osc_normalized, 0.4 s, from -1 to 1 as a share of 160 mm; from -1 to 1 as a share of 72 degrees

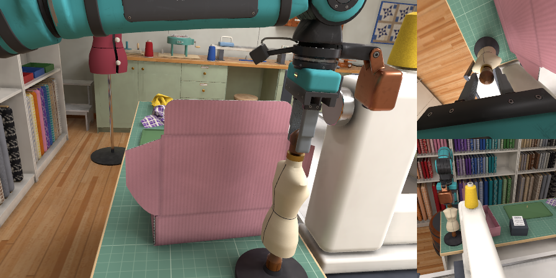R 700 -1 309, 0 -1 -100, 12 99 0, 40. Camera 472 -449 487, 15 92 -37, 99 -13 8

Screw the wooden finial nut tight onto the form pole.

[-0.001, 0.000, -0.003, 0.005, -0.002, 0.038, 0.55]
